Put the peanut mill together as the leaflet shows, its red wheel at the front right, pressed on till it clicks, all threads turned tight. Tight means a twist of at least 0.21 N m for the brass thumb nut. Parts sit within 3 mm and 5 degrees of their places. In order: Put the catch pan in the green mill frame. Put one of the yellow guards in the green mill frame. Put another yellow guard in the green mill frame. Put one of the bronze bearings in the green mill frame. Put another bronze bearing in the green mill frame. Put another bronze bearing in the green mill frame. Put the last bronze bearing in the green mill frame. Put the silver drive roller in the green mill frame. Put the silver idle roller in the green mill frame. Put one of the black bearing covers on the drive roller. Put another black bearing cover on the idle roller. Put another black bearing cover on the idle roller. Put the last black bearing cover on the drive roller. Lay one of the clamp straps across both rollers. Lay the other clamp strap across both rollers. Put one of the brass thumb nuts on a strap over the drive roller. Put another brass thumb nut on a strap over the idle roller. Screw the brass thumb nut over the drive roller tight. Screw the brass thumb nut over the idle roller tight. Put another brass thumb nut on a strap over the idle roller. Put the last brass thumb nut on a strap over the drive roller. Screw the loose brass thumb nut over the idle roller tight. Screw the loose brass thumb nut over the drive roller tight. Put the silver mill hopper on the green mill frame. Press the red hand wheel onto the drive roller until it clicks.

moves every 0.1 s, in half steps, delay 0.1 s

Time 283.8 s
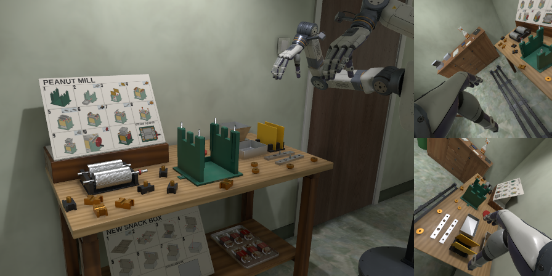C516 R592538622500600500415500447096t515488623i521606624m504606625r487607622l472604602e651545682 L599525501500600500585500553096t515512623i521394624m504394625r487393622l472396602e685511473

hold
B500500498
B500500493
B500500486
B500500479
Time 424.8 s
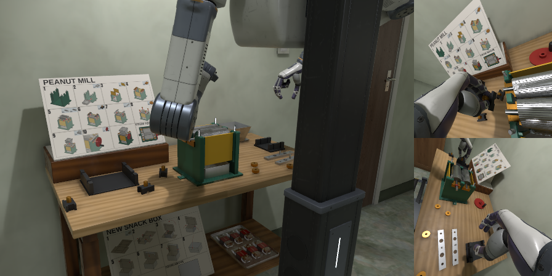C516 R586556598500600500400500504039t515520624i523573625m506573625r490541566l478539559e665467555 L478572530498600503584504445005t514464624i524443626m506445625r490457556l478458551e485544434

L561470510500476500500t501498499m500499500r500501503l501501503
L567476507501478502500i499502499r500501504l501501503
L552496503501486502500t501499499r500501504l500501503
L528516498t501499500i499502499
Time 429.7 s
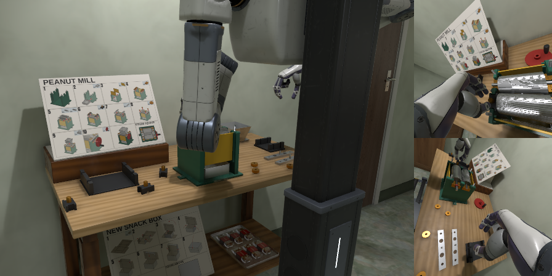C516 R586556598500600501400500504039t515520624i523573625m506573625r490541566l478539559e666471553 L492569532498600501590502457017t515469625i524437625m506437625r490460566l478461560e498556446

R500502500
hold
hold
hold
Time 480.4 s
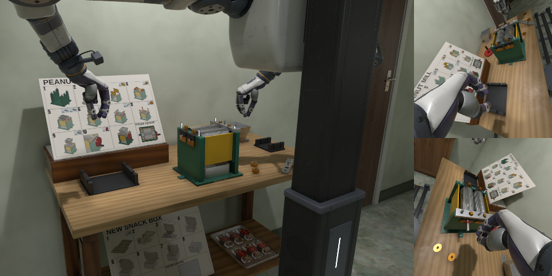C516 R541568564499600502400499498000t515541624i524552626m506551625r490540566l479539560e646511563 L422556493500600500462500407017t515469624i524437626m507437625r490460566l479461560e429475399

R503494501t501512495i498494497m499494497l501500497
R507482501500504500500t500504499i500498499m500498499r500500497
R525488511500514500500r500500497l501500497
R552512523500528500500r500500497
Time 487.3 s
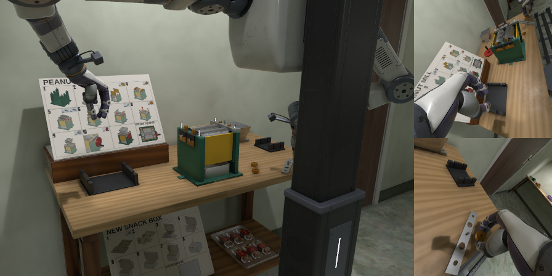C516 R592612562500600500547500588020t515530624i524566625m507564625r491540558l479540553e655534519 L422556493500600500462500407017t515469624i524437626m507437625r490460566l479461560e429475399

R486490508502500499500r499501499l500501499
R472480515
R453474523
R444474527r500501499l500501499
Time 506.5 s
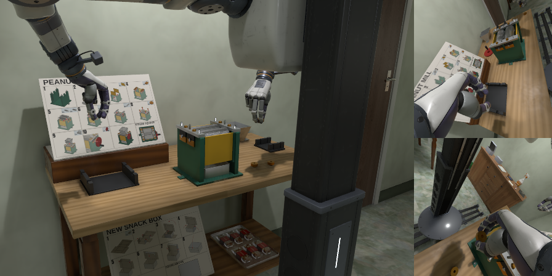C516 R549567544500600500454500411020t516529624i524564625m506565625r490543556l478542551e634496578 L422556493500600500462500407017t515469624i524437626m507437625r490460566l479461560e429475399

R456478489
R430474481
R404474473e402514531
R384484462e376522527
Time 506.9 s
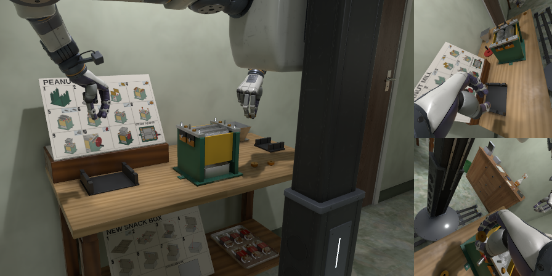C516 R541563542499600500454500411020t516529624i524564625m506565625r490543556l478542551e627498581 L422556493500600500462500407017t515469624i524437626m507437625r490460566l479461560e429475399

R373496456e363526518
R371510447e357530505
R375518447e362530492
R391520453t500515496e383526483
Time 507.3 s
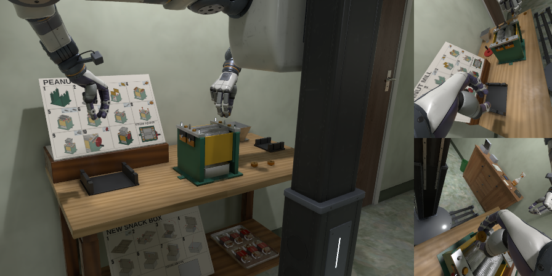C516 R513563532500600500454500411020t516529624i524564625m506565625r490543556l478542551e593504584 L422556493500600500462500407017t515469624i524437626m507437625r490460566l479461560e429475399

R410518462e405522479
R444524477e442518482
R471528489
R492520497
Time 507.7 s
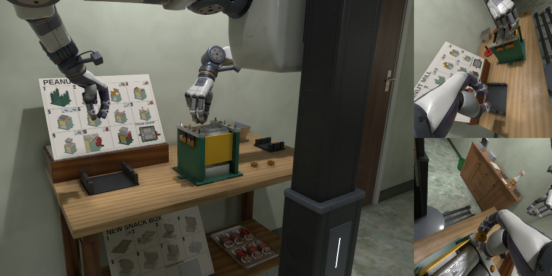C516 R498566525500600500454500411020t515529624i524564625m506565625r490543556l478542551e580507581 L422556493500600500462500407017t515469624i524437626m507437625r490460566l479461560e429475399

hold
hold
hold
hold
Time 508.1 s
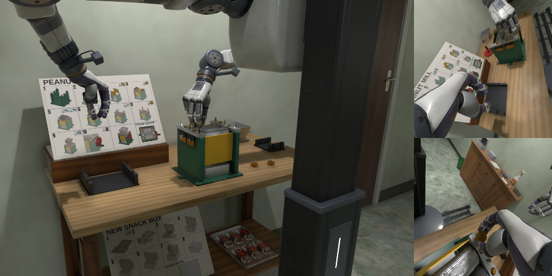C516 R497569525500600500454500411020t515529624i524564625m506565625r490543556l478542551e579509580 L422556493500600500462500407017t515469624i524437626m507437625r490460566l479461560e429475399

R498508501
R498516501499502498500
R498522501
R500520500
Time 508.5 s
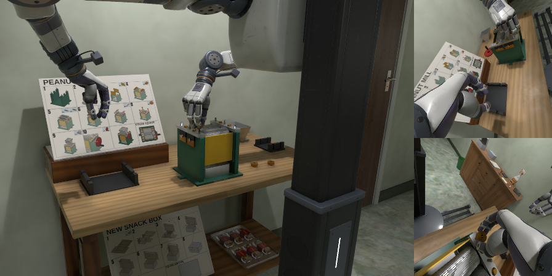C516 R496571525500600500453500412020t515529624i524564625m506565625r490543556l478542551e579510580 L422556493500600500462500407017t515469624i524437626m507437625r490460566l479461560e429475399

R500514500
hold
hold
R500500500500514500500
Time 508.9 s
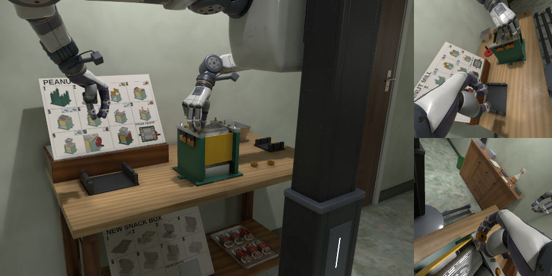C516 R497573525500600499453500412020t515529624i524564625m506565625r490543556l478542551e579511579 L422556493500600500462500407017t515469624i524437626m507437625r490460566l479461560e429475399

R500500500500532500500
R500500500502556499500
R499500498502574499500
R499500498500586500500
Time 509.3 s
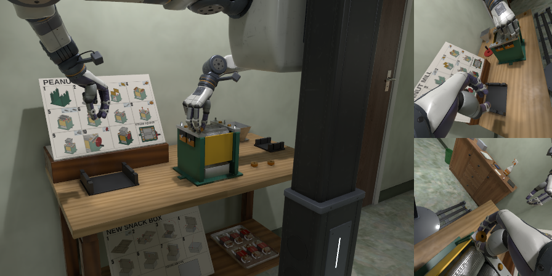C516 R497573525501600500431501428020t515529624i524563625m506565625r490543556l478542551e584512580 L422556493500600500462500407017t515469624i524437626m507437625r490460566l479461560e429475399

R499500498499584503500
R499500498499568503500
R499498498500550500500t501512497i499496499m500494498
R500498500500528500500t501504499i500499500m500498499
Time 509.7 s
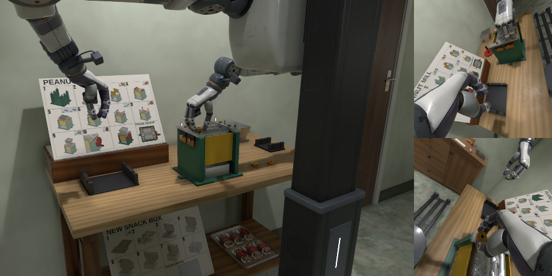C516 R496573525500600499404499471020t514529624i524563625m506565625r490543556l478542551e590521575 L422556493500600500462500407017t515469624i524437626m507437625r490460566l479461560e429475399

Rt500499500i500501500m500501500
R500498500t501497500i500503500m500503500
R500494500t501495500i500505500m500505500
R500480500t501494500i500506500m500505500r500498504l500498504
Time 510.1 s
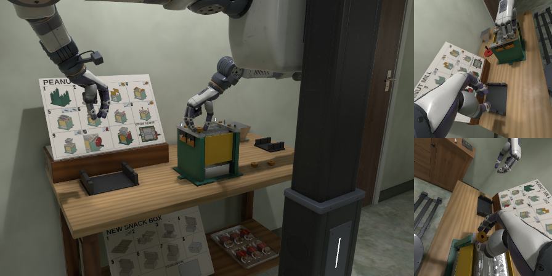C516 R496573525499600499402499479024t513527624i524565625m506567626r490543556l478542551e591523574 L422556493500600500462500407017t515469624i524437626m507437625r490460566l479461560e429475399

R498466501t501495500i500506500m500504500r500499503l500499503
R499464503501496497500i500505500m500503500r500498507l501498506
R498468505501492497500r500499504l500500503
R507476510500488500500r500500504l500500503
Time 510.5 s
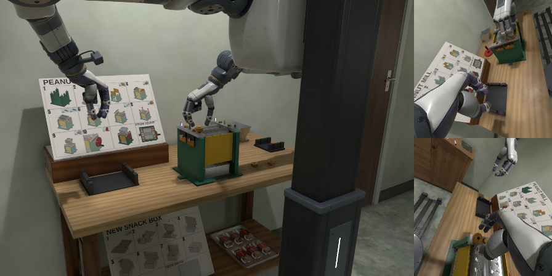C516 R496567525500600500403500477037t515521624i524573625m506573626r490541561l478540555e589519576 L422556493500600500462500407017t515469624i524437626m507437625r490460566l479461560e429475399

R520484520500486500500t500499500r500500502l500500502
R544488535500480500500r500500502
R566488549500472500500r500500502
R591490566500466500500r500500502l501500501
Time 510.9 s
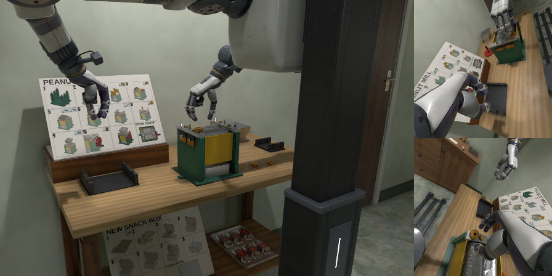C516 R500564529500600500405500468038t515521624i524573625m506573626r490541564l478540558e594515579 L422556493500600500462500407017t515469624i524437626m507437625r490460566l479461560e429475399

R607492577499462498500r500499501
R616494582499460498500r500499501
R616494582498460501500l500499501
R618498581498458501500
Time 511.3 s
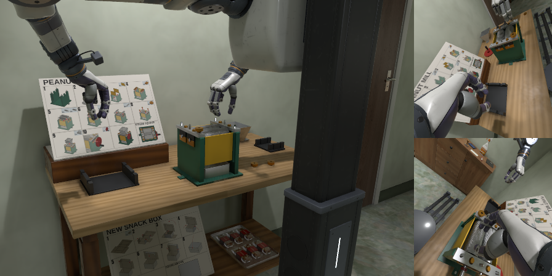C516 R520562543500600501416501446038t515520624i524573625m506573626r490540566l479540559e616502583 L422556493500600500462500407017t515469624i524437626m507437625r490460566l479461560e429475399

R617506583499456498500
R611528580499450498500
R599556574499446498500
R574592557499444498500e495518498
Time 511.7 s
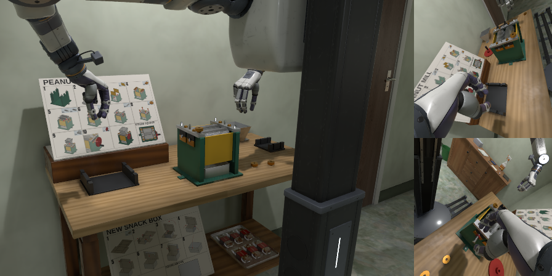C516 R543563559499600500436500423038t515520624i524573625m506573626r490540566l479539560e635494578 L422556493500600500462500407017t515469624i524437626m507437625r490460566l479461560e429475399

R546622539501444497500e458540508
R515638518501448497500e431560512
R497640503501454497500e419570506
R489630496502462499500e419568501
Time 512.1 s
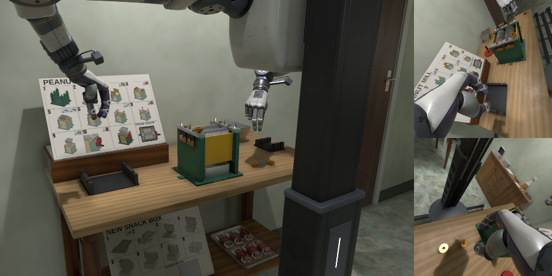C516 R553588567500600500472500404038t515520624i524573625m506573626r490540566l479539560e625505579 L422556493500600500462500407017t515469624i524437626m507437625r490460566l479461560e429475399

R489612496502468499500
R492586497500476500500
R493558499500482500500
R496528500
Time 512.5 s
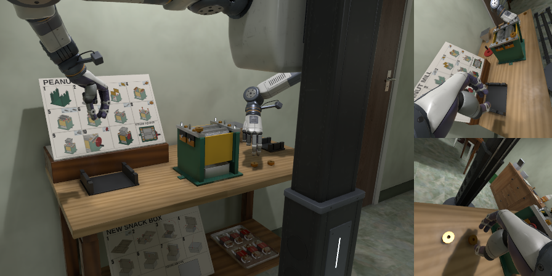C516 R552608566500600499491499400038t515520624i524573625m506573626r490540566l479539560e615514578 L422556493500600500462500407017t515469624i524437626m507437625r490460566l479461560e429475399

R499512498
hold
hold
hold
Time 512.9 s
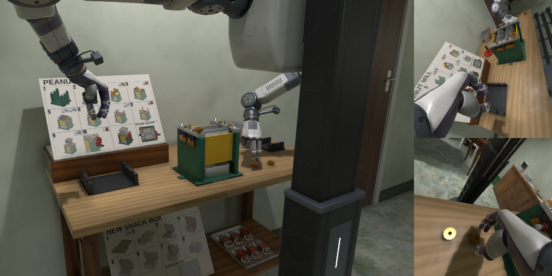C516 R551612566500600500495500400038t515520624i524573625m506573626r490540566l479539560e612516577 L422556493500600500462500407017t515469624i524437626m507437625r490460566l479461560e429475399

R500514500
R499528498
R498538496
R497534499503500501500
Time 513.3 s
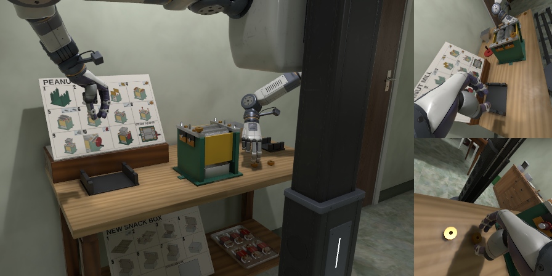C516 R551615566500600500495500400038t515520624i524573625m506573626r490540566l479539560e610519576 L422556493500600500462500407017t515469624i524437626m507437625r490460566l479461560e429475399

R499522498
hold
hold
Rt500505500i500496500m501495500
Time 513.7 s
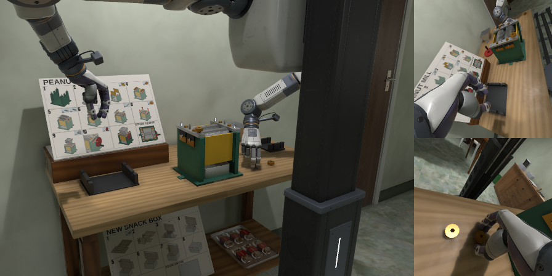C516 R551619566500600501495501400038t515520624i524573625m506573626r490540566l479539560e609520575 L422556493500600500462500407017t515469624i524437626m507437625r490460566l479461560e429475399

hold
Rt500505500i500496500m500494500
Rt500504500i500496500m500494500
Rt500504500i500496500m500494500
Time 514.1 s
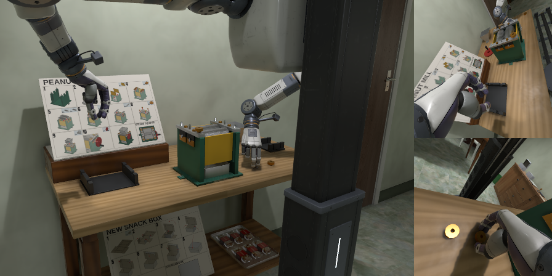C516 R551619566500600501495501400029t515525624i524570625m507568626r490540566l479539560e609520575 L422556493500600500462500407017t515469624i524437626m507437625r490460566l479461560e429475399

Rt500504500i500496500m500494500
Rt500499500i500496500m500499499
Rt500499500i500495500
Rt500505499i500499500m500496499
